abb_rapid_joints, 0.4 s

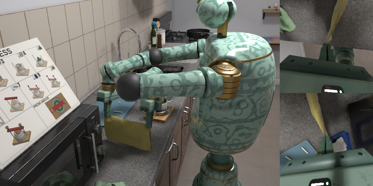R joints 84 2 -84 63 109 -94 -74, 535 49 136, 7 20 -98, 31 93 21, 2. L joints 98 27 -106 128 117 -108 118, 321 122 138, 7 20 -98, -30 -93 -21, 2. Torso joints 429. Base. Camera 128 1126 726, 20 -90 -39, -98 -21 -4
T_ROB_R: MoveAbsJ [83.6,2.4,-84.3,62.5,109.3,-93.6,-73.9], vmax, fine, tool0;
T_ROB_R: g_MoveTo 2.0;
T_ROB_L: MoveAbsJ [98.2,27.4,-106.1,128.5,117.1,-107.6,117.9], vmax, fine, tool0;
T_ROB_L: g_MoveTo 2.0;
Set_torso [429.0];
Set_base [0.0,0.0,0.0];

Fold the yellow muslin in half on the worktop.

T_ROB_R: MoveAbsJ [80.6,7.8,-83.6,68.7,106.0,-89.5,-75.0], vmax, fine, tool0;
T_ROB_R: g_MoveTo 0.0;
T_ROB_L: MoveAbsJ [97.3,20.9,-109.0,126.3,115.8,-107.9,122.7], vmax, fine, tool0;
T_ROB_L: g_MoveTo 0.0;
Set_base [0.0,-0.1,0.0];
